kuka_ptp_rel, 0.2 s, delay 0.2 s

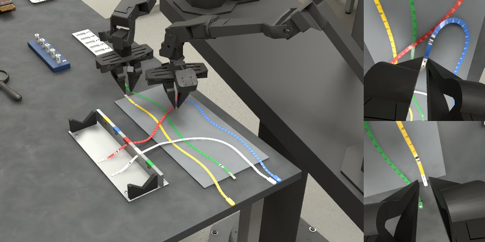R joints 43 50 56 0 74 124, 469 -92 38, 0 0 -100, 99 16 0, 16. L joints 54 46 63 -1 72 136, 380 38 42, 1 3 -100, -99 14 0, 6. Camera 842 1137 859, -32 -74 -59, -92 39 1

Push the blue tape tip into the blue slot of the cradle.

R: GRIP(16.5)
L: PTP_REL {A1 -0.13, A2 0.47, A3 -1.32, A4 -3.52, A5 0.51, A6 -16.29}
L: GRIP(5.4)
